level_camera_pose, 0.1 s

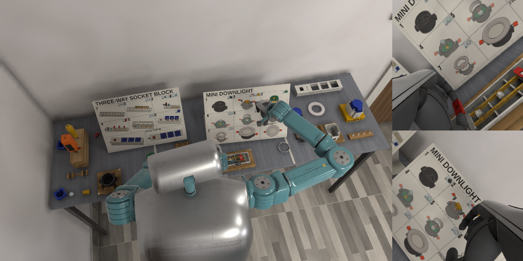R 244 1265 785, 0 100 0, -28 -1 96, 24, tips 16 20 106, 16 74 108, 6 43 74. L 38 1431 655, -1 100 0, 19 0 -98, 15, tips 17 -26 106, 18 -67 108, 6 -45 63. Base. Camera 1498, -4 87 49, 100 4 0
R561816446500600500472499596024t500500500i500500500m500500500 L510858414499600500519500402015t500500500i500500500m500500500 B500500500

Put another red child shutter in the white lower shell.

Ri500499500 L513864413500600500519500402000t500496497i501507498
